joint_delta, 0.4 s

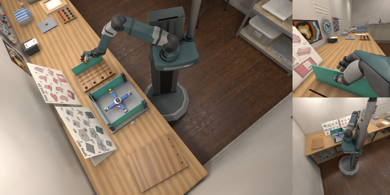R joints 110 61 89 -25 59, -148 -687 917, 32 -64 -70, -89 -45 0, 20, tips 15 29 125, 24 64 126, 6 64 125. Torso joints 722. Base. Camera 834 -201 2100, -43 -1 -90, 15 99 -8

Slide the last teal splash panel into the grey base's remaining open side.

R500512494494500485t500509500i500491500m500493500
